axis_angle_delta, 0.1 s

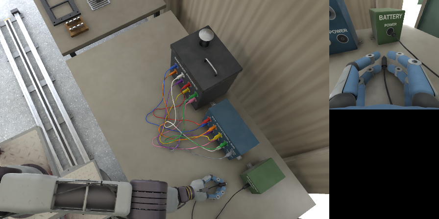R 773 -325 27, 90 -26 -34, -27 -96 1, 14, tips 19 -15 146, 18 15 146, -18 15 146, -18 -15 146. Base. Camera 538 -224 1175, 15 29 -95, 88 -47 0

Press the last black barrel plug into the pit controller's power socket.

position: 0.0 0.0 0.0; gripper: 1.1; thumb: 0.0 0.3 0.1; index: 0.0 -0.2 0.1; middle: 0.0 -0.2 0.1; ring: 0.0 0.2 0.1
base: 0.0 0.0 0.0
